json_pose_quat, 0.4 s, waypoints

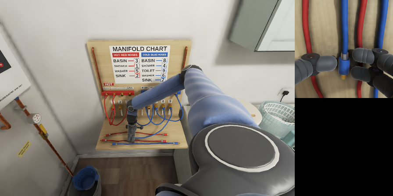R 684 -520 16, 10 -2 -100, -58 81 -7, 21, tips 0 -22 157, 15 21 159, -15 21 159. Base. Head -48 37. Camera 115 -75 968, 53 -59 -60, -74 -67 0
{"arm": {"position": [0.684, -0.520, 0.016], "rotation": [0.044, -0.308, 0.950, -0.023], "gripper": 0.021, "thumb": [0.000, -0.022, 0.157], "index": [0.015, 0.021, 0.159], "middle": [-0.015, 0.021, 0.159]}, "base": [0.000, 0.000, 0.000], "head": [-0.840, 0.640]}

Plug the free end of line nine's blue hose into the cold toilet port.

{"arm": {"position": [0.693, -0.533, 0.006], "rotation": [0.045, -0.308, 0.950, -0.023], "index": [0.015, 0.022, 0.160], "middle": [-0.015, 0.021, 0.160]}}
